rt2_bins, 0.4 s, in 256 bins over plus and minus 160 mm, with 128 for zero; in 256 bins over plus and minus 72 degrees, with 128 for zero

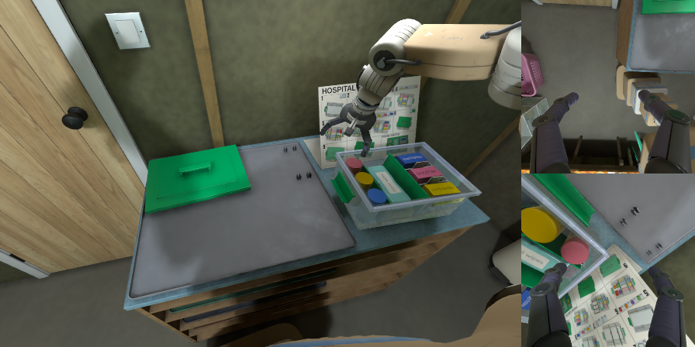R 532 -443 177, 25 -6 -97, 78 60 17, 125, tips 0 -71 146, 0 70 147. L 368 349 384, 0 0 -100, 0 -100 0, 91, tips 0 54 146, 0 -53 147. Base. Head -18 46. Camera 97 -29 600, 66 -21 -72, -31 -95 0

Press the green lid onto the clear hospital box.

0 128 128 128 128 128 128 0 128 128 128 128 128 128 128 128 128 128 128 128 70 128 128 128 128 128 128 135 216 135 128 128
